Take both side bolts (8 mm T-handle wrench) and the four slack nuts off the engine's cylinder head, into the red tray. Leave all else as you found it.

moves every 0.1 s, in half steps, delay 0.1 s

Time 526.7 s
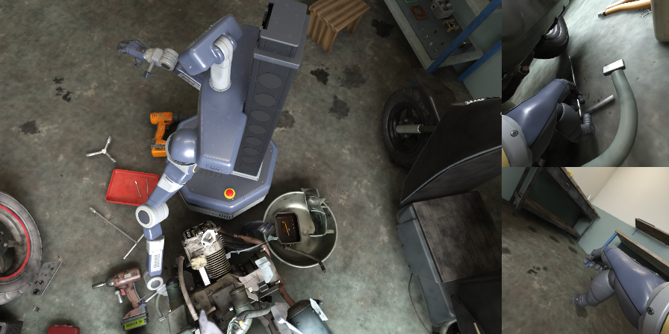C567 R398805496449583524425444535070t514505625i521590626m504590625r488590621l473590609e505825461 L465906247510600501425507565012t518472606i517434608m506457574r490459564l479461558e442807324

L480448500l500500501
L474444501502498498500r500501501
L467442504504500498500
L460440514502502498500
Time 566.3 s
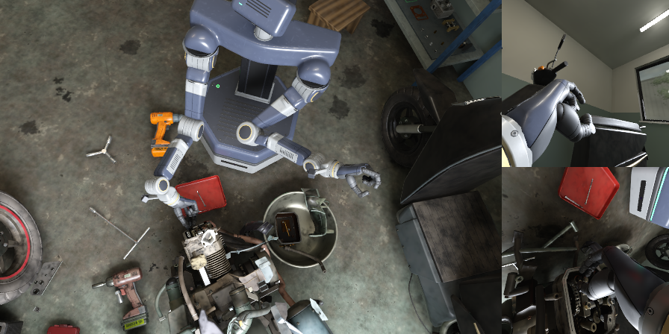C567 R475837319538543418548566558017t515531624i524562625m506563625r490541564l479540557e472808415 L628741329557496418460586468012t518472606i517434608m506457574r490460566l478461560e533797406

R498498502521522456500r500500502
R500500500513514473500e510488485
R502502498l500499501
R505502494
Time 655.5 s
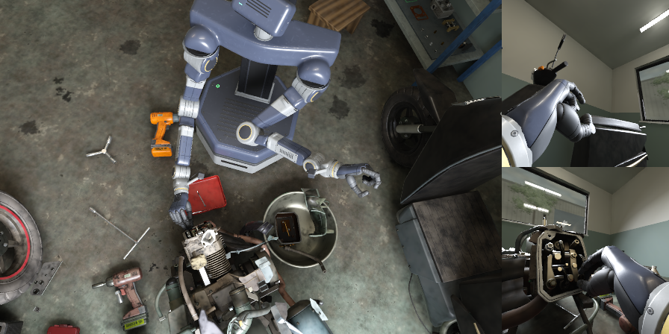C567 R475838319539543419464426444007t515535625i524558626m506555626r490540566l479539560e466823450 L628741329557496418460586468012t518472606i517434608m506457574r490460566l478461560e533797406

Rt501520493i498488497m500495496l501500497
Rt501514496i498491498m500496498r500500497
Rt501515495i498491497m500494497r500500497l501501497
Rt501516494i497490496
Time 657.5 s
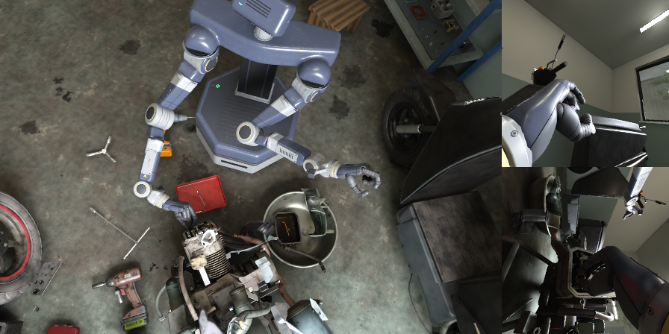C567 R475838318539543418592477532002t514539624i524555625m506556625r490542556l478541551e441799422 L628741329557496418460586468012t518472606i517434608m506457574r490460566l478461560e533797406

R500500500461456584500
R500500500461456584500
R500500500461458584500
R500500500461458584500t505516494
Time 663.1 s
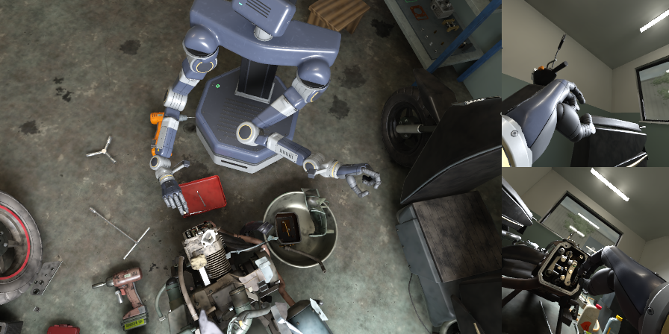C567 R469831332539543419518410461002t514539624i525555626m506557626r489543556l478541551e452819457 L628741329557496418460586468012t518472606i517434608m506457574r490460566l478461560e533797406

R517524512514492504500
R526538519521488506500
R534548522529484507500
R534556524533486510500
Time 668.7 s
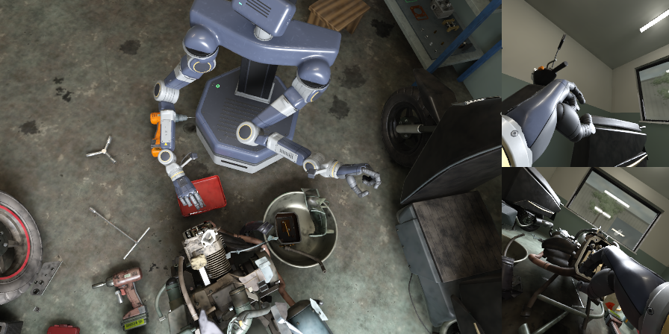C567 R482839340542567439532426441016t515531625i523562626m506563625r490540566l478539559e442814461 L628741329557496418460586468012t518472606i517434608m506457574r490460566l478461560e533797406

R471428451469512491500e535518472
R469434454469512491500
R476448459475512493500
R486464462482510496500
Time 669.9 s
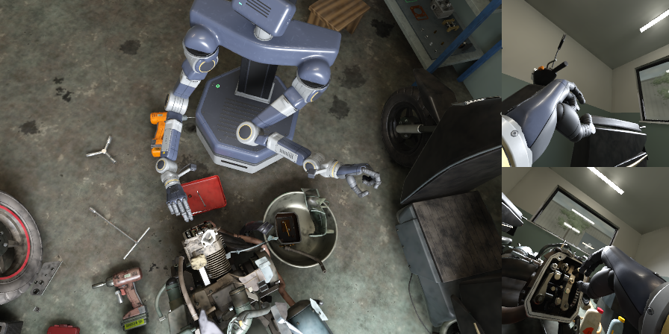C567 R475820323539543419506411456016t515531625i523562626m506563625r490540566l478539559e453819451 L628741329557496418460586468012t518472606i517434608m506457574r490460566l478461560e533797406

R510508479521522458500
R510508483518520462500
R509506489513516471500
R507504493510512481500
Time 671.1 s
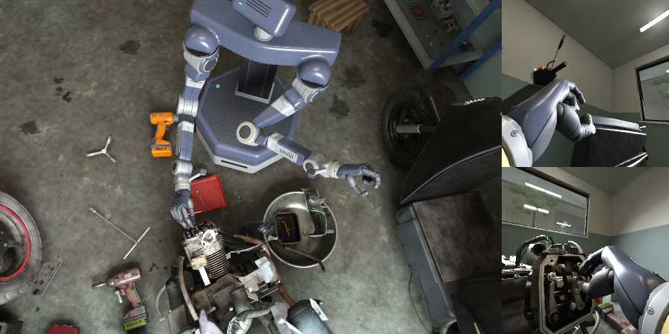C567 R478823318539543418464425444016t515531625i523562626m506563625r490540566l478539559e465822451 L628741329557496418460586468012t518472606i517434608m506457574r490460566l478461560e533797406

R508506485
R506506487t500501500
R505504489
R503502492
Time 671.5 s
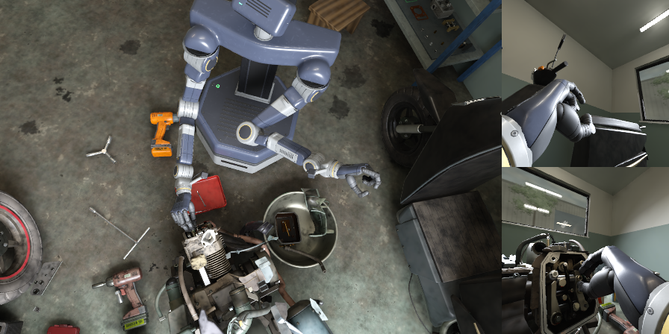C567 R479825314539543419465425444015t515532625i523562626m506562625r490540566l478539559e466822448 L628741329557496418460586468012t518472606i517434608m506457574r490460566l478461560e533797406

R503500494
R502500496
hold
R502502500i501502500
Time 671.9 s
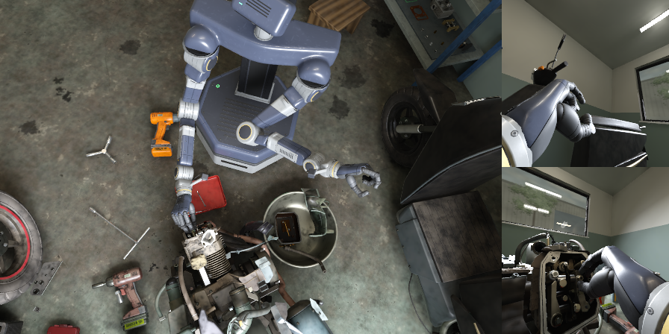C567 R479825313539543418464425444014t515532625i523560625m506562625r490540566l478539559e466822446 L628741329557496418460586468012t518472606i517434608m506457574r490460566l478461560e533797406

hold
Rt500505499i501497500m500496500
Rt500507500m500495500
Ri500496500m500495500
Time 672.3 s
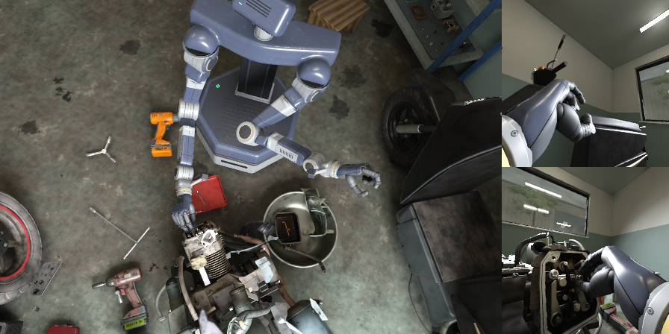C567 R480825313539543418464425444010t515535624i524559625m506559625r490540566l478539559e466822446 L628741329557496418460586468012t518472606i517434608m506457574r490460566l478461560e533797406

Rt500499500i499495500m500495500
Ri499500500m500495500
Rm500495500
Rt501511498i499497499m500498499
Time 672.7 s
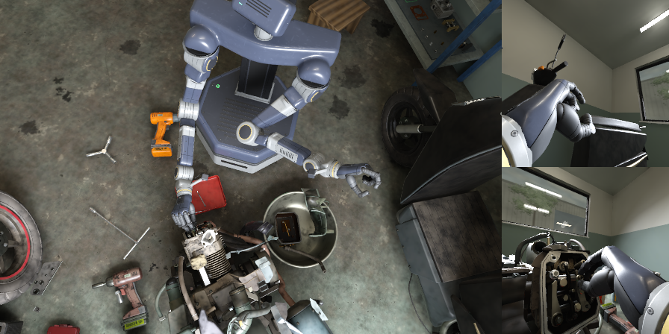C567 R480825313539543418465425444007t514534625i524558626m506554626r490540566l478539559e466822446 L628741329557496418460586468012t518472606i517434608m506457574r490460566l478461560e533797406

Rt502516496i499493498m499496497r500500497l501500497
Rt501513496
Rt502513496i499492498m500495497r500500497
Rt502514495i498491497r500500497l501501498
Rt502515495i498490496l501501498
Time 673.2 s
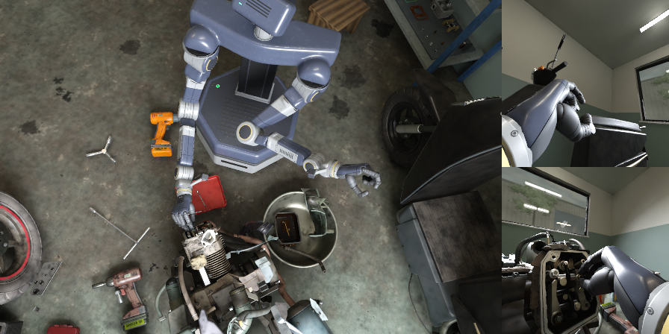C567 R479826313539543419464425444001t514538624i524558626m506551623r490540563l479539556e466822446 L628741329557496418460586468012t518472606i517434608m506457574r490460566l478461560e533797406

R502498498t502509497i498493497m500501500r500500497l500500498
R502500496497496506500t502505499i500497499m500502501r500501498l500500498
R504500496484482534500t501504499i500499500m500499500l500501499
R502502496469466565500t501506498r500502500
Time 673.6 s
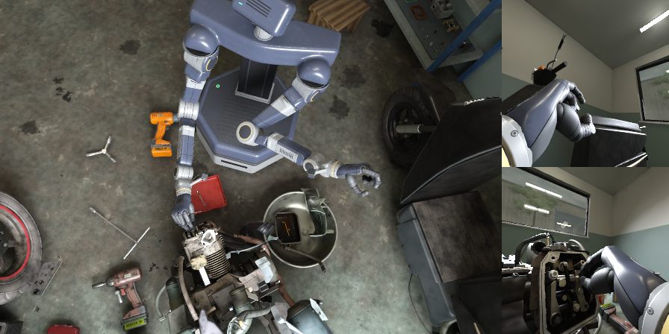C567 R479825314539543418466424444000t515543623i523553624m506552624r490540560l479540554e465822446 L628741329557496418460586468012t518472606i517434608m506457574r490460566l478461560e533797406

R502502496463456580500
R502504496461456584500t501508497i499497499m499497499r500501499
R502502496461456584500t501509497
R501502494461456584500t501510496i499496498m500496498l500500499
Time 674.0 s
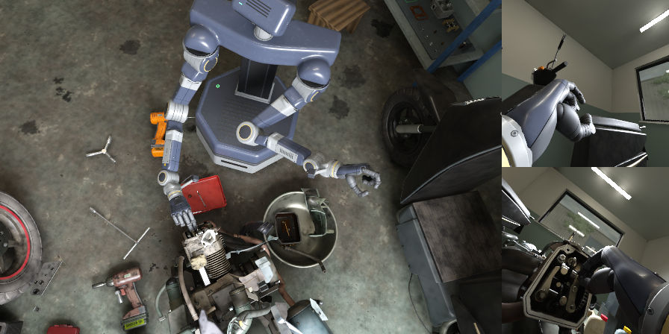C567 R479825314539543418526410465000t516543623i523553624m506552624r490542559l479541553e453815438 L628741329557496418460586468012t518472606i517434608m506457574r490460566l478461560e533797406

R501502494461454584500t501511496i499495498r499501499
R503502494461456584500m500496498r499501498l500500499
R504502496461456584500t501512495i499494498
R505504494460456586500l500501499
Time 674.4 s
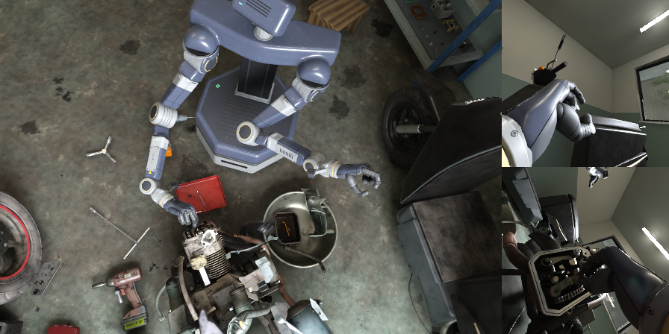C567 R479825313539542418579440507000t516545623i523554624m506551624r490543558l478541553e442802425 L628741329557496418460586468012t518472606i517434608m506457574r490460566l478461560e533797406

R503504494460456586500r500500499
R503504494461458584500
R503504494461458584500l500500499
R503504494461456584500
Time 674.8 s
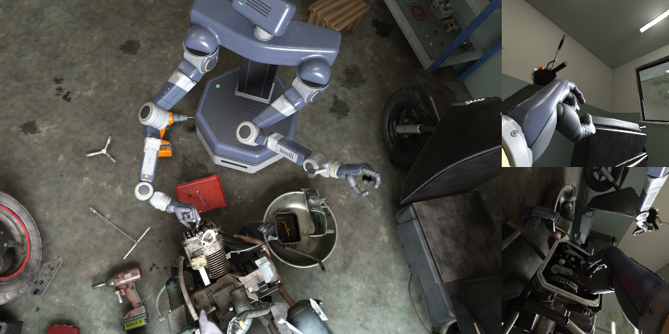C567 R479824313539542418589503545000t516545623i523554625m506551624r490543557l478542552e436789416 L628741329557496418460586468012t518472606i517434608m506457574r490460566l478461560e533797406

R501504494460456586500
R501504494460458586500r500501499
R501504494461458584500
R499504494461456584500
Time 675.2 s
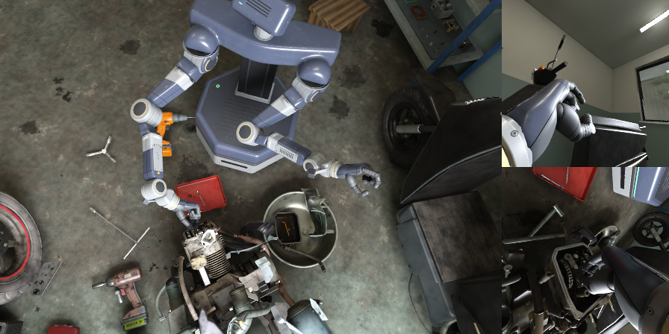C567 R480824314539543419550565558000t516545623i523554625m506551624r490543556l478542551e432777413 L628741329557496418460586468012t518472606i517434608m506457574r490460566l478461560e533797406

R499504494459456584500
R499504494459456584500
R499504492461456584500
R499502492463460578500t501511495
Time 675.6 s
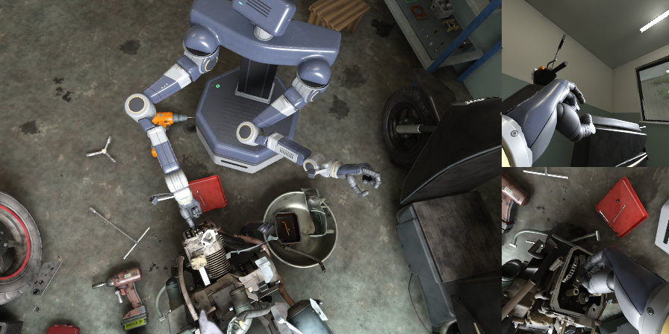C567 R480824314539543419482590539000t516545623i523554624m506550623r490543556l478542551e429766410 L628741329557496418460586468012t518472606i517434608m506457574r490460566l478461560e533797406

R499502492477474548500t500506497i499498499m500500499r500499502l501500501
R499500492490490517500t500495500i500504500m500507501r500498505l501498505
Rt499488502i500508501m501512502r500496507l501498505
Rt499486503i501509502m501512503r500498507l501498506
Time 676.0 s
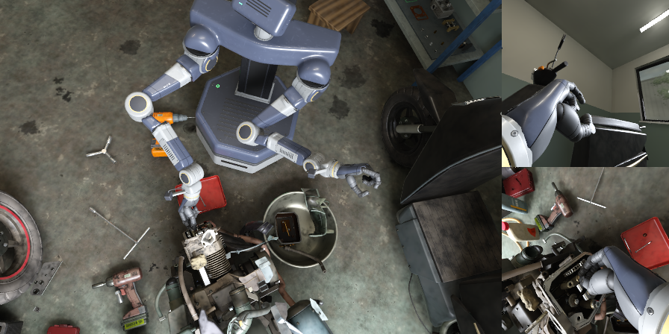C567 R480825314539543419445582516000t516544622i523554624m506551623r490542558l478541552e430759408 L628741329557496418460586468012t518472606i517434608m506457574r490460566l478461560e533797406

Rt500485503i501507501
Rt501485503i500502500r500501503
Rt501486502l500500502
Rt501499501r500500501
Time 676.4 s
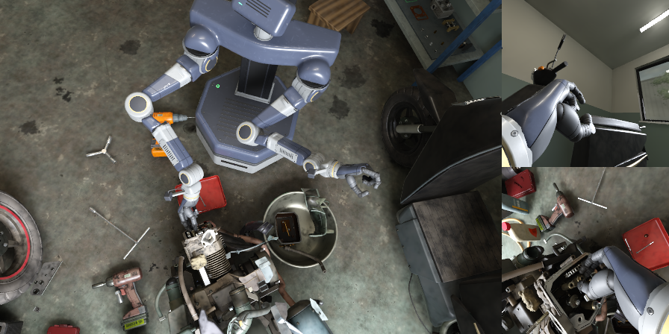C567 R480825313539543419444582516017t515530625i524561625m507563626r490540565l479539558e430759407 L628741329557496418460586468012t518472606i517434608m506457574r490460566l478461560e533797406

Rt500504500i501502501
hold
Rt500503499
Ri501503501
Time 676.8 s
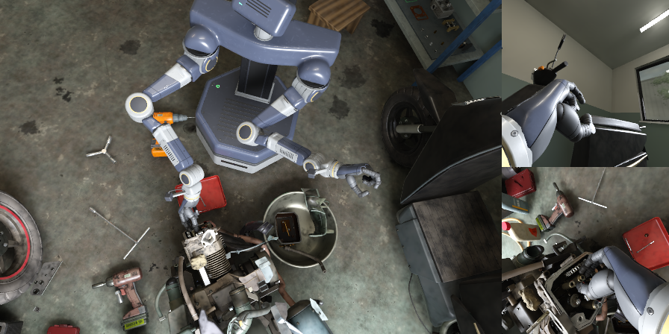C567 R480825313539543419445582516017t515530625i524561625m507563626r490540566l479539560e431759407 L628741329557496418460586468012t518472606i517434608m506457574r490460566l478461560e533797406

R498498500502502498500
R496496504510510481500
R493496507519522458500
R493496507531534435500i500502500e490540519
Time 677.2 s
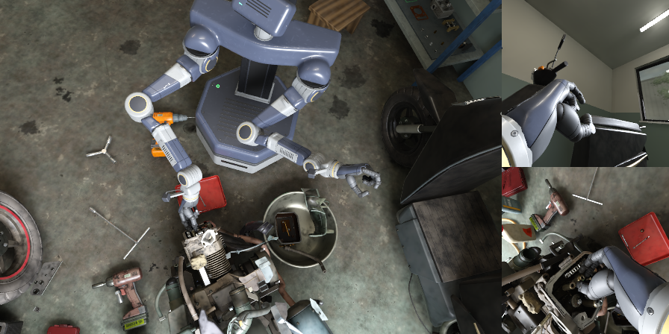C567 R479824313539543419454586523017t515531624i524563626m507563626r490540566l479539560e430760408 L628741329557496418460586468012t518472606i517434608m506457574r490460566l478461560e533797406

R497496506539542420500e496556520
R500498504542546412500i499499499
R500500502542546410500i500498500
R502498500542546410500
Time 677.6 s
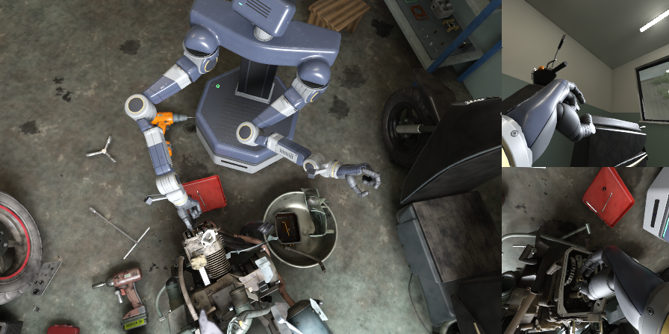C567 R478824314539543419521582553017t515531624i524563625m507563626r490540566l479539560e429770412 L628741329557496418460586468012t518472606i517434608m506457574r490460566l478461560e533797406

R502498500542546412500i500499500
R502500500542546412500
R500500502540546412500
R500500502540548412500
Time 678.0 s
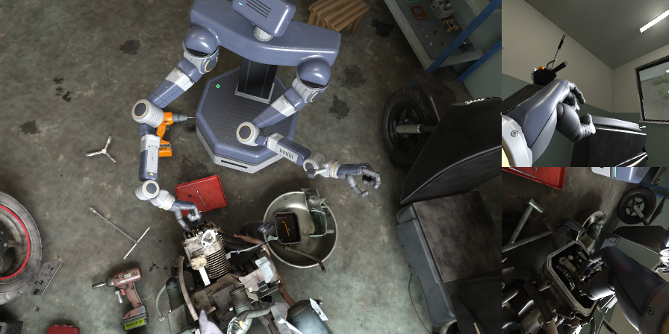C567 R479824314539544419580527553016t515531624i524562625m507563626r490540566l479539560e433783415 L628741329557496418460586468012t518472606i517434608m506457574r490460566l478461560e533797406

R500500502542548412500
R502500502542546412500
R502500500540546412500
R500500502540548412500
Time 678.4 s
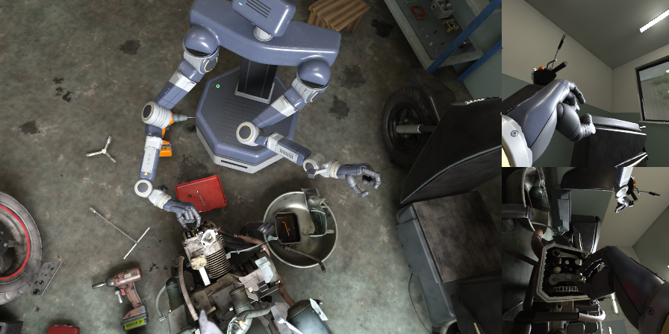C567 R479824314539544419588455518016t515531624i524562625m507563626r490540566l479539560e438796422 L628741329557496418460586468012t518472606i517434608m506457574r490460566l478461560e533797406

R500500502542548412500
R502498502542546412500
R504498502540546412500
R502498500540548412500
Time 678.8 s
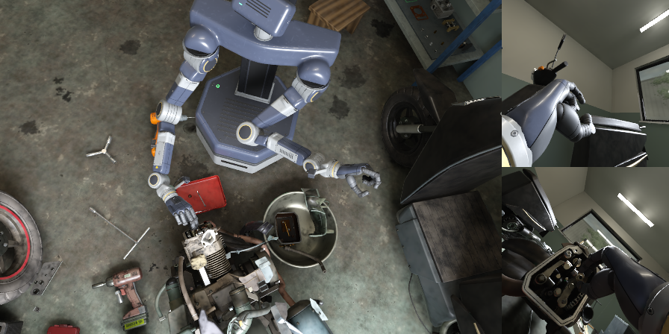C567 R479825315539543419538412471016t515531624i524562625m507562625r490540566l479539560e447811435 L628741329557496418460586468012t518472606i517434608m506457574r490460566l478461560e533797406

R502498500542546414500
R502498502534538429500
R502498500524530448500
R504502496513516471500
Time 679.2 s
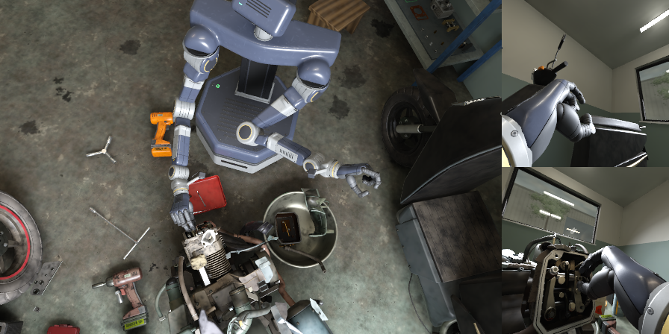C567 R479824315539543419473421445016t515531624i524562625m507563626r490540566l479539560e461821446 L628741329557496418460586468012t518472606i517434608m506457574r490460566l478461560e533797406

R507504493
R505502492
R502500496500500502500t500504500i500496500m500495500
R502500498i500496500m500494499
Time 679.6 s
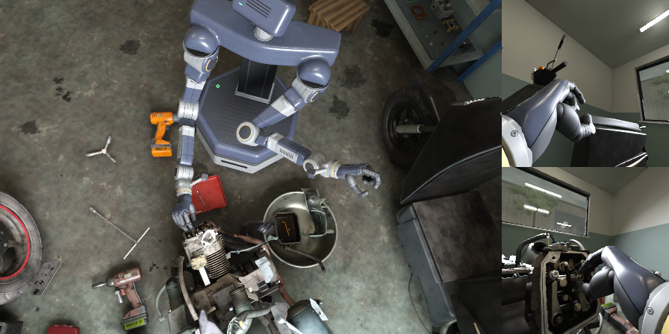C567 R480825313539542419464426444015t515532624i524561625m507563626r490540566l479539560e466822446 L628741329557496418460586468012t518472606i517434608m506457574r490460566l478461560e533797406

Rt500504500i500495500m500494499
Rt500504500m500495500
Rt500499500i500501500m500495500
Rt500502499i499498499m500499499
Rt501509497i499494498m499498498r500500498l500500498
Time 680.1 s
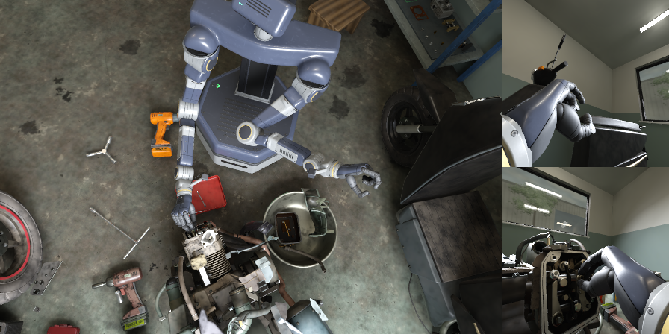C567 R480825313539543419465425444007t515535625i524558626m507555626r490540566l479539560e466822446 L628741329557496418460586468012t518472606i517434608m506457574r490460566l478461560e533797406

Rt501510497r500500497l501500497
Rt501511497i499493498m500496498r500500497
Rm500496498r500500497l501501497
Rt501511497m500495498r500500497
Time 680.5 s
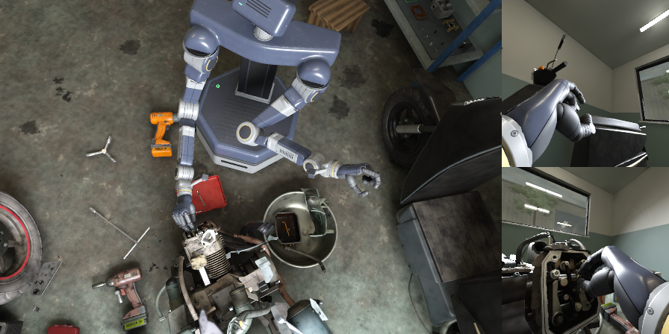C567 R480825313539543419465425443003t515537624i524556625m506555625r490540563l479539557e466822446 L628741329557496418460586468012t518472606i517434608m506457574r490460566l478461560e533797406

Ri498494498r500500497l500500498
Rt501511496r500500497l500500498
R498498500497498506500
R498498498482482534500t501510496m500496498r500501497l500501498
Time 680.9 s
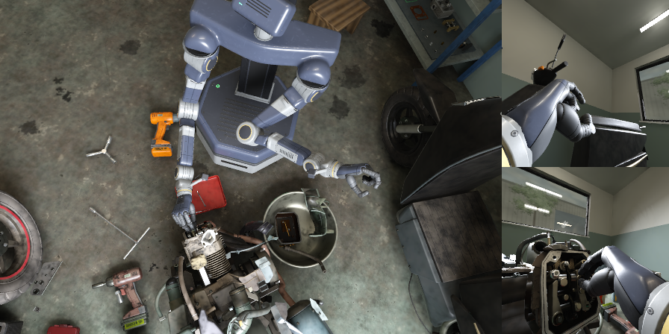C567 R480825313539543419465425444003t515537624i524556625m506555625r490540559l479540554e466822446 L628741329557496418460586468012t518472606i517434608m506457574r490460566l478461560e533797406

R498498498469466565500t501511497i499493498l500501498
R498498500463458580500t501514495i499493497
R498498500461456582500t499515495i498492497r500501499l500501499
R500498500461456584500t499516494i498491497m499496498
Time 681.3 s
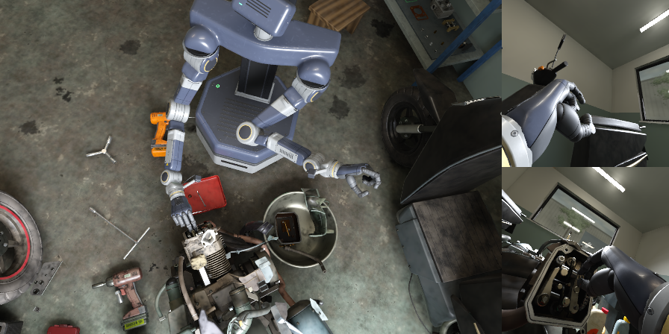C567 R479825313539543418518410461002t517538624i524556625m506553624r490541557l478541552e455817441 L628741329557496418460586468012t518472606i517434608m506457574r490460566l478461560e533797406

R500498498461456584500i498490496m500498499r499501499
R500498498461454584500t498513495i498489496r499501499
R500500496461454584500t499507498i498492498m500498500
R502500496461456584500
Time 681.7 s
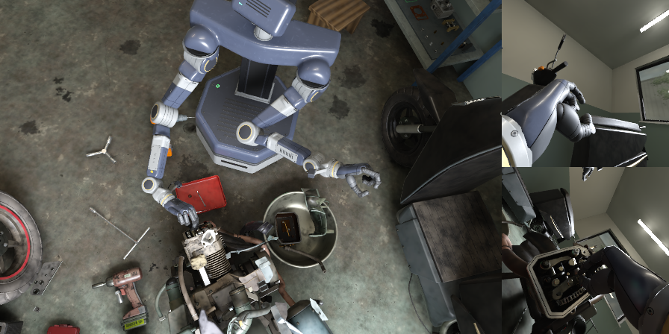C567 R479825313539543418575434501000t517544622i524555625m506551623r490542556l478542551e444806428 L628741329557496418460586468012t518472606i517434608m506457574r490460566l478461560e533797406

R502500496461456584500t499501500i499496499m500501501r500500501l501500501
R502502496461456584500t499500500r500500502l501499502
R501502494461456584500i499496498r500500503l501499503
R503502494461456584500
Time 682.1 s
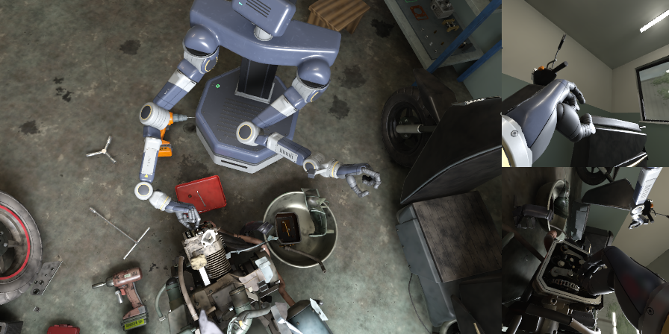C567 R479825313539543418591495541000t517544622i524556626m506550623r490542558l479541553e437792418 L628741329557496418460586468012t518472606i517434608m506457574r490460566l478461560e533797406

R502502496461456584500t499499500r500499502l500499502
R502502496461456584500
R500502496461456584500
R501502494459456584500
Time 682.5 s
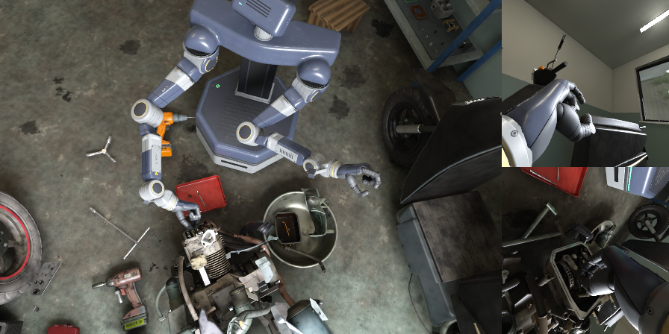C567 R480824313539543419557558558000t517543622i524556626m506550623r490541560l478540555e433780413 L628741329557496418460586468012t518472606i517434608m506457574r490460566l478461560e533797406

R501502494459456582500
R501502494461458582500
R501502494461458584500
R499502494459456584500t499501500i499495499
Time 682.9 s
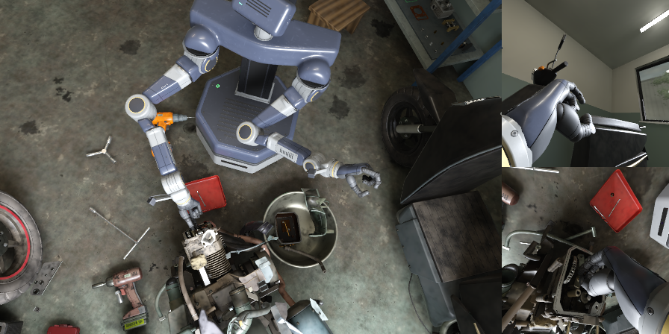C567 R480824314539543419491590543000t517543622i524556625m506550623r490541560l478540555e430768411 L628741329557496418460586468012t518472606i517434608m506457574r490460566l478461560e533797406

R501502494463458578500i499496499
R501500494476474550500t500501500i500499500m500501501
Rt500499500i500501500m500501500
Rt500498500i500503500m500503500
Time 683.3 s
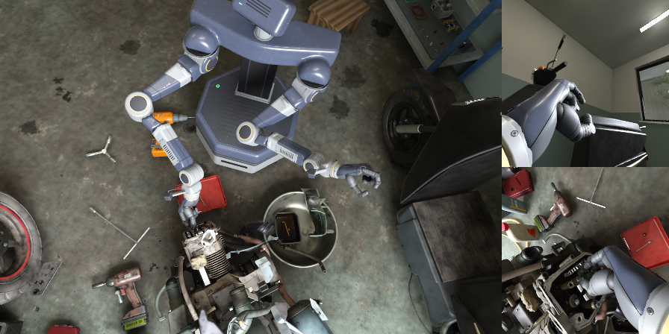C567 R480825314539543419445582517000t517543622i524556626m506550623r490541560l478540555e430759407 L628741329557496418460586468012t518472606i517434608m506457574r490460566l478461560e533797406

Rt500496500i500504499m500504500
Rt500495501i500505500m500506501
Rt500494501
Rt500493501i500502500m500506501
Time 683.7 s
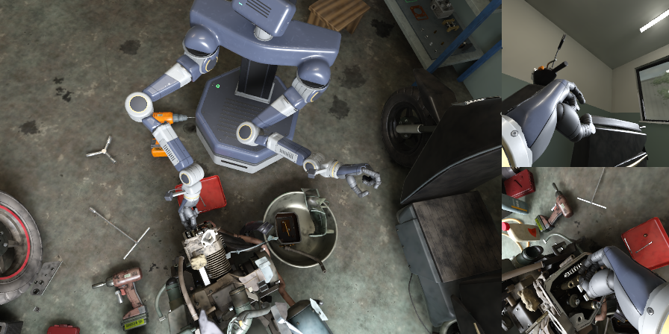C567 R480825314539543419445582517000t517542621i524561625m505552622r490541560l478540555e431759407 L628741329557496418460586468012t518472606i517434608m506457574r490460566l478461560e533797406

Rt500493502
Rt501493502m501504502
Rt501494502m500500501
Rt500498501
